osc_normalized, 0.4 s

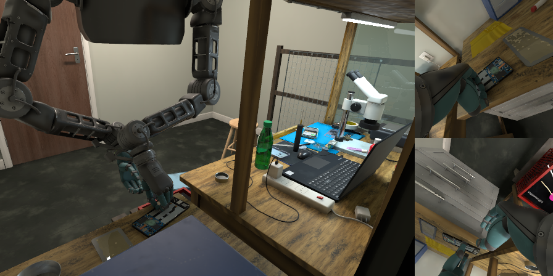R 223 -86 49, 99 16 0, 0 0 -100, 31, tips 15 24 125, 21 69 125, 4 69 125, -12 70 122. L 358 -67 39, -2 4 -100, -95 -32 1, 0, tips 18 -41 106, 19 -55 108, 7 -44 70, -10 -41 62. Base. Camera 937 -266 516, -79 48 -39, 51 86 4

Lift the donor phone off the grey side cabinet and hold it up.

[0.000, 0.000, 0.000, 0.000, 0.000, 0.000, 0.35, 0.000, 0.000, 0.000, 0.000, 0.000, 0.000, 0.000, 0.000, 0.000, 0.000, 0.000, 0.000, -0.037, 0.109, 0.003, -0.006, 0.005, -0.617, 1.00, 0.002, -0.025, -0.016, 0.003, 0.026, -0.011, 0.000, 0.000, -0.007, 0.000, 0.000, 0.000, 0.000, 0.000, 0.000]
